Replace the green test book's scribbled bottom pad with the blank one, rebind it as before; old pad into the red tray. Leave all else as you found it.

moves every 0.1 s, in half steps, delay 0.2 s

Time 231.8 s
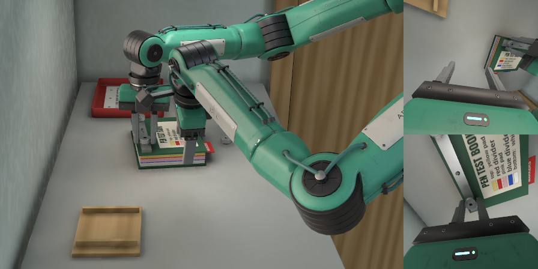C522 R473652602500600500600500497027e549603656 L495636562493592537483462591075e551612469

R502496502500390502500
R500496500500382500500e490474508
R502498498500380500500
R502498500500382500500
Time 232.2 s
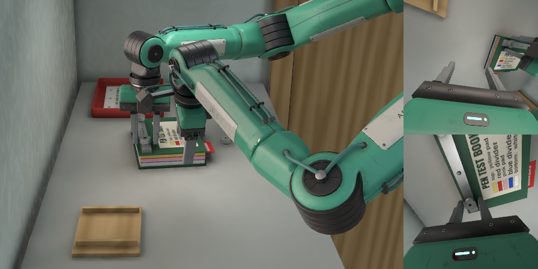C522 R473653602500600500599500514035e549601657 L495636562493592537483462591075e551612469

R502498500500380500500e490476506
R502496500500382500500
R502496500500382500500
R502498500500380500500
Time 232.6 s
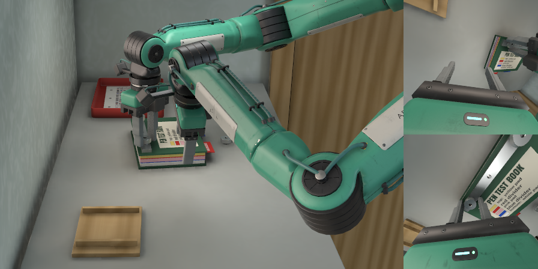C522 R473653602500600500560500580035e547596659 L495636562493592537483462591075e551612469

R502496500500380500500e490478500
R502498500500382500500
R502498500500382500500
R504498500502382500500
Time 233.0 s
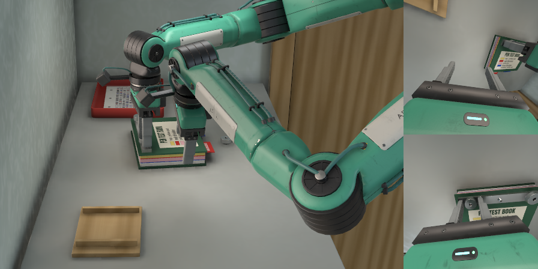C522 R473653602500600500464500593035e546592661 L495636562493592537483462591075e551612469

R502496500500380500500e492480498
R502498500500382500500
R502498500500382502500
R502498498500380502500
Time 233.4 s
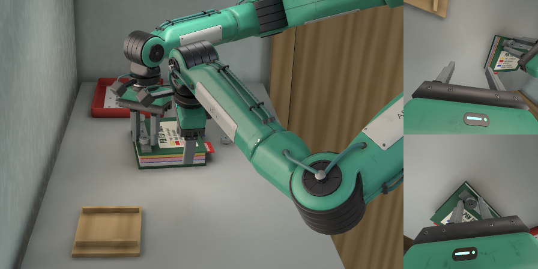C522 R473652602500600500404500530035e544588662 L495636562493592537483462591075e551611469

R500496498500380500500e492482496
R502496500500382500500
R502498500500382500500
R502498500500382502500
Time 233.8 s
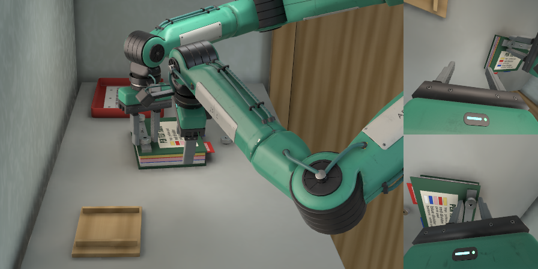C522 R473653602500600500418500443035e544585662 L495636562493592537483462591075e551612469

R502498498500382502500e494486496
R502498500502388500500
R502498500500432500500
R502498500500476500500
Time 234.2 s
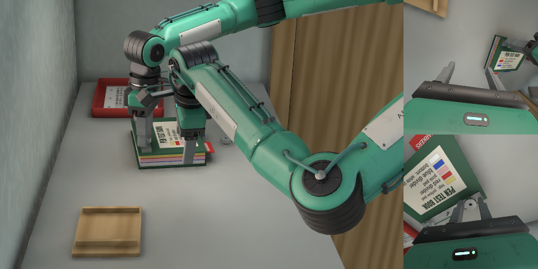C522 R473653602500600500492500400035e543582663 L495636562493592537483462591075e551611469

hold
hold
R502498500500552500485
R502498500500600500500
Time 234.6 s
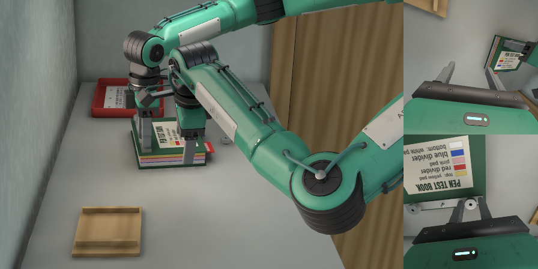C522 R473653602500600500524500403035e543581663 L495636562493592537483462591075e551611469

R504498500500618500500e500510494
R504498500500620500500
R504498498500620500500
R504498498500618500490
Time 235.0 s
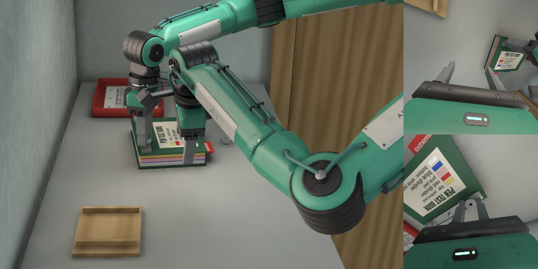C522 R473653602500600500465500406027e543583662 L495636562493592537483462591075e551612469

R504498498500618500500e502512492
R502498498500618500500
R502498498500618500500
R502498498500618500500
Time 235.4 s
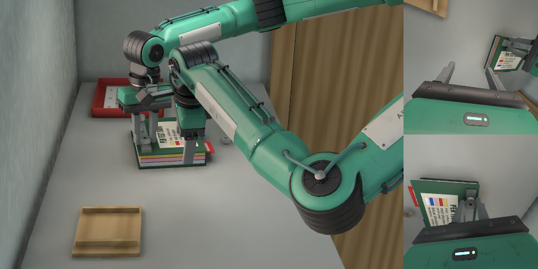C522 R473653602500600501405500469027e544586662 L495636562493592537483462591075e551612469

R502498498500620502500e502514492
R502498500500620502500
R502498500498618500500
R502498500498618500500e504516490
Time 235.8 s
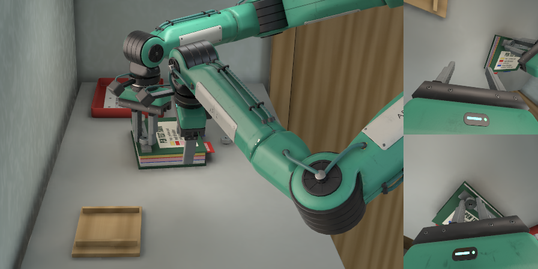C522 R473653602500600501417500556027e545589661 L495636562493592537483462591075e551612469

R502498500500618500500
R502498500500618500500
R502498500500620500500
R502498500500614500500e504516490
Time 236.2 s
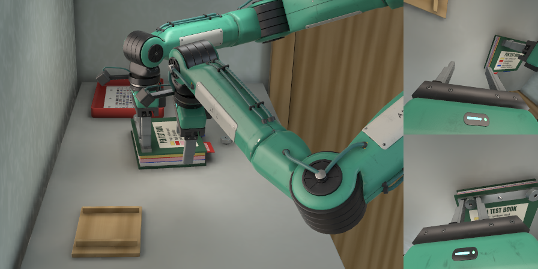C522 R473653602501600500491500600027e546593660 L495636562492592537483462591075e551611469

R502498500500594500500
R502498500500572500500
R502498500500562500500
R502498500500560500500
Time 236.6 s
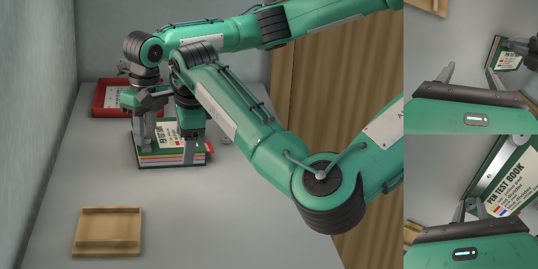C522 R473653602501600500567500574027e547597658 L495636562493592537483462591075e551612469

R502498502500558500500e502506494
R504498502500556500500
R504498502500542500500
R504498502500528500500
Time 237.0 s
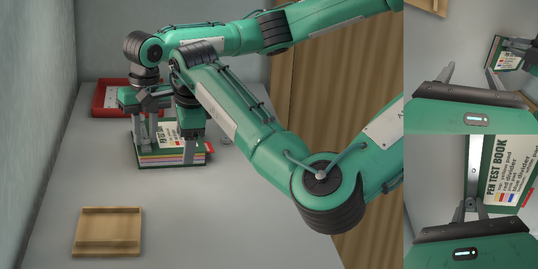C522 R473653602501600500593499537027e548599657 L495636562493592537483462591075e551611469

R504498500500522500500
R504498500500520500500
R504498502500520500500
R504498502500520500500
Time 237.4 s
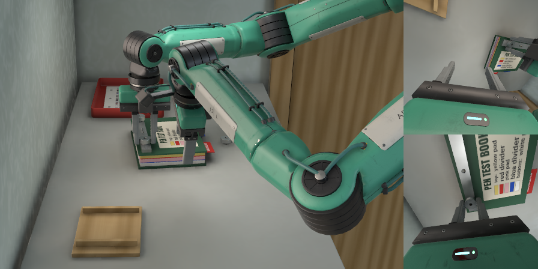C522 R473653602501600500599500512027e548601657 L495636562493592537483462591075e551612469

R504498502500520500500
R504498500500518500500
R504500500500518500500
R504500498500520500500
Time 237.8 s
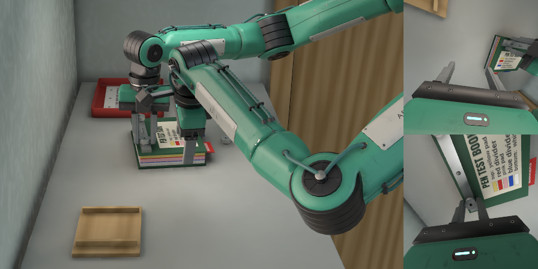C522 R473653602500600499600500497027e549602656 L495636562493592537483462591075e551612469

R504500498500520500500
R504500500500522500500
R504500500500536500500e496502492
R504500500500544500510
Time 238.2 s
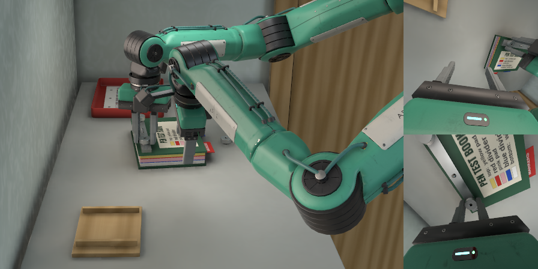C522 R473653602500600499599500483026e549603656 L495636562493592537483462591075e551611469

R504500500500518500509
R502498500500482500500
R502496500500464500500
R502498500500460500500
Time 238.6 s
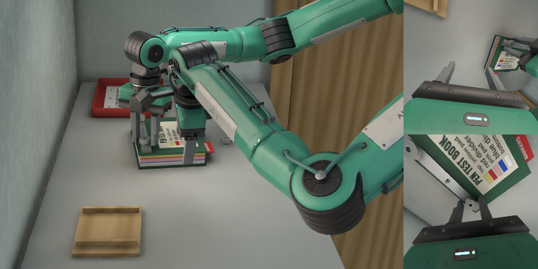C522 R473653602500600499592500461036e550604656 L495636562493592537483462591075e551612469

R502498498500460500500
R502496498500454500500
R502496500500428500500e490478504
R502498500500398500500
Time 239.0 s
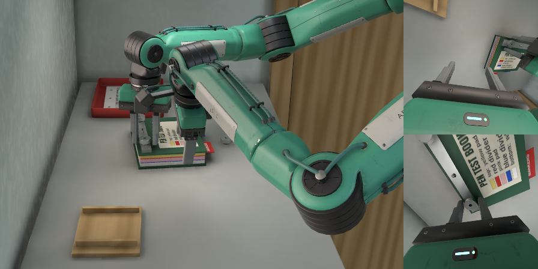C522 R473653602500600499600500490035e549602656 L495636562493592537483462591075e551612469

R502498500500384502500
R502498500500382502500
R502498502500382500500e488476504
R502496500500390500500
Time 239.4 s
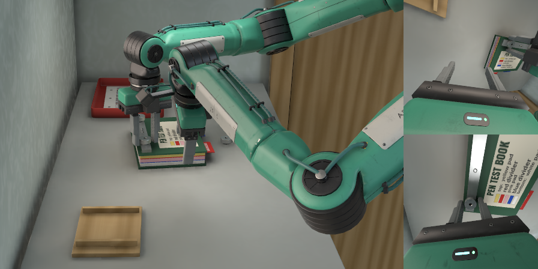C522 R473653602500600500583500556035e548598658 L495636562493592537483462591075e551611469

R502496500500430500500
hold
hold
hold
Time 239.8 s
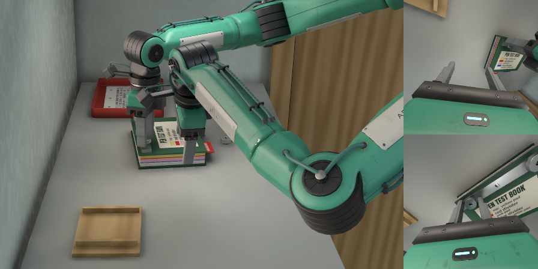C522 R473653602500600500527500596035e547594660 L495636562493592537483462591075e551611469

R502498500500526500485
R502498500500550500500
R502498500500558500500
R502498500500558500500e500506492
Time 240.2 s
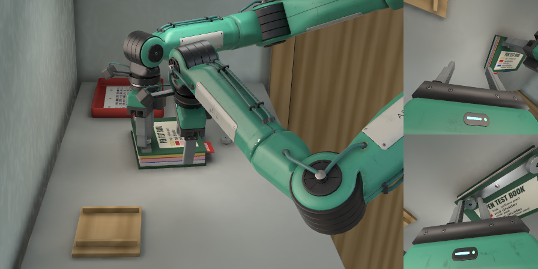C522 R473653602500600500529500596027e547595660 L495636562493592537483462591075e551611469

R502498500500498500500
R502498500500472500490
hold
hold
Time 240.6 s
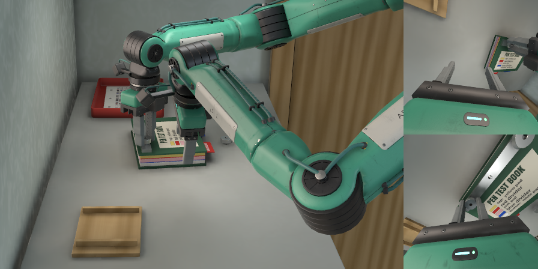C522 R473653602500600500553500585026e547596659 L495636562493592537483462591075e551612469

hold
R502498500500500500516
hold
hold
hold
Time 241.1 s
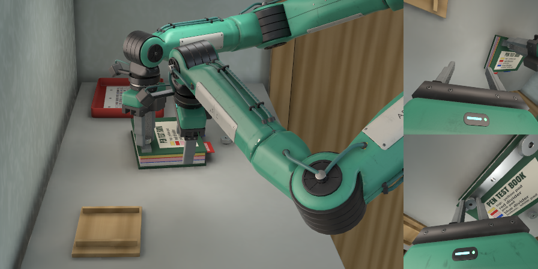C522 R473653602501600500549500587032e547596659 L495636562493592537483462591075e551612469

R504496500500500500503
R504480500500498500500
R504458500500492502500
R526456515500470502500
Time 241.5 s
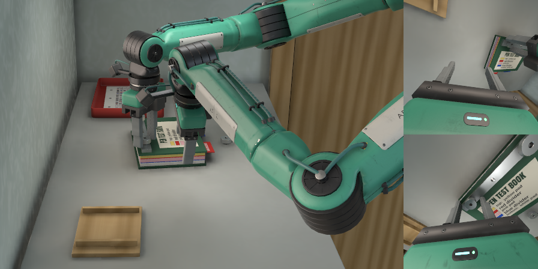C522 R473653602501600500549500587045e547596659 L495636562493592537483462591075e551612469

R557468534500442502500
R581486550500428500500
R590498555500424500500
R596506555500424500500
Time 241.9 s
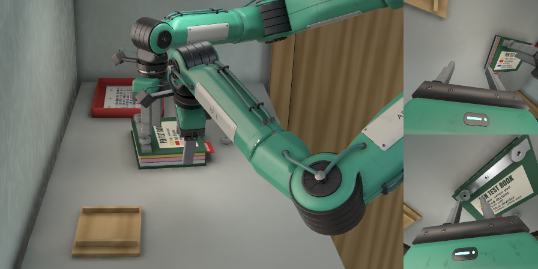C522 R479645605499600500527500596045e549594667 L495636562493592537483462591075e551612469

R596508555502426500500
R596508557502426498500e560482578
R594508557500424498500
R588514553500422498500
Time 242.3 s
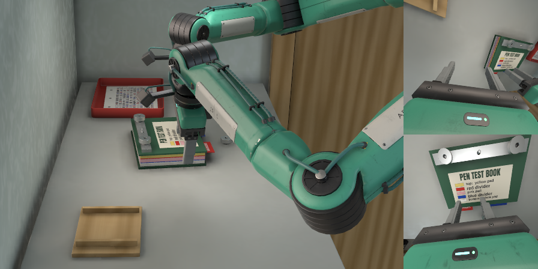C522 R498646618499600500471500596045e562593687 L495636562493592537483462591075e551612469

R583526547502422498500
R559538532502434498500
R524544513500452500500
R506534500500472500500
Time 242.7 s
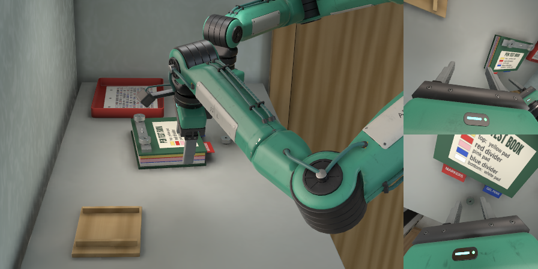C522 R518649630500600500423500563045e576589702 L495636562493592537483462591075e551611470

R500512498
hold
R502496500500500500500
hold
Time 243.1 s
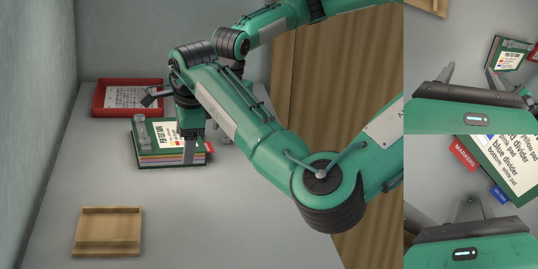C522 R521656631500600500410500543045e579590703 L495636562493593537483462591075e551611470

R502498498
R502510498
R504528498
R504534498
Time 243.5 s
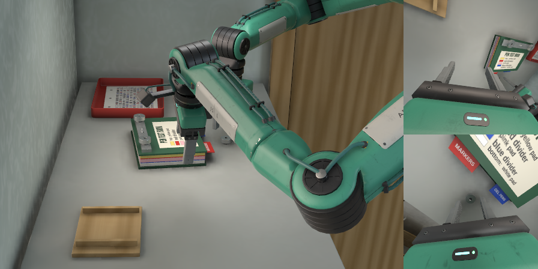C522 R521656631500600500410500543045e579590704 L495636562493593537483462591075e551611470

R502532498
R500520498
R502506500
hold
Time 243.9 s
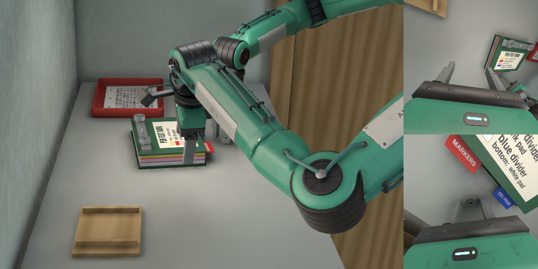C522 R521662631500600500410500543045e579593702 L495636562493593537483462591075e551611470

R502498498500500500477
hold
hold
R502498498500500500492
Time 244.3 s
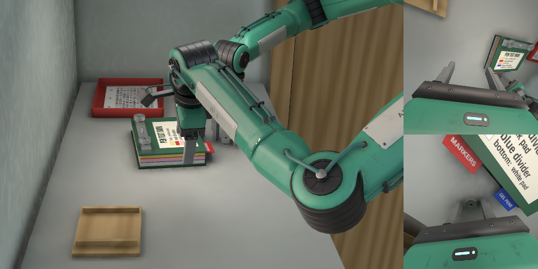C522 R521664631500600499410500543045e580593702 L495636562493593537483462591075e551611470

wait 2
R502476500500496500504
R502452500502486500500
R502430498502456500500e488462510
R496418496500426500500
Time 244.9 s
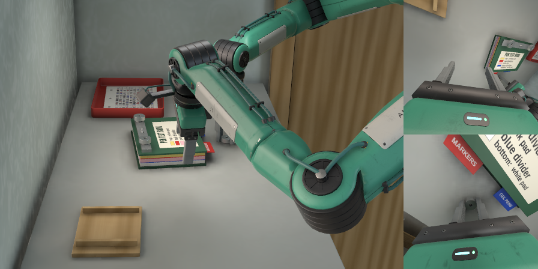C522 R521662631500600499409501542026e580592703 L495636562493593537483462591075e551611470

R472430493500412500500
R446456486502408500500
R425480480502406500500
R411490475500404502500
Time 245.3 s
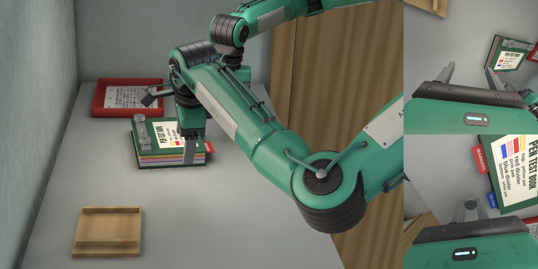C522 R520649631500600500400500504026e576584704 L495636562493592537483462591075e551611470

R407494475500404502500
R407494477500406502500e438482444
R407496477500404502500
R407496477500404502500
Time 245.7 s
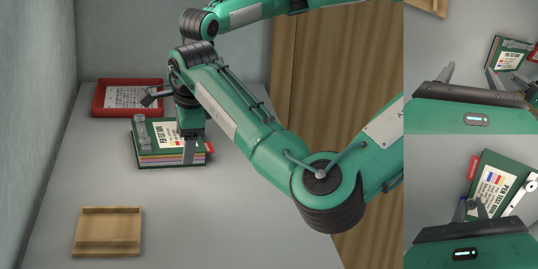C522 R502645627500600500422500438026e564582694 L495636562493593537483462591075e551611470

R409498477500406502500
R415498479500410502500
R440510484502426502500
R470520491500446502500
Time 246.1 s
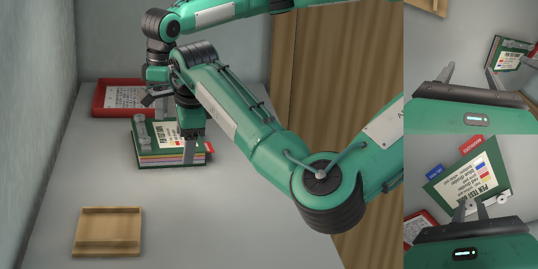C522 R479644621501600499491500400026e551579680 L495636562493593537483462591075e551611470

R492516498500472502500
hold
hold
R502498500
